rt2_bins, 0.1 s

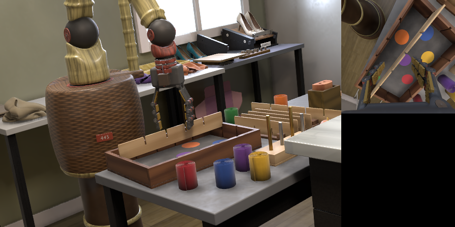R 545 181 106, 0 0 -100, 53 85 0, 86. Camera 2051 -202 498, -95 24 -23, 27 95 -14

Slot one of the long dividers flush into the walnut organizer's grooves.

0 128 128 129 128 128 141 12
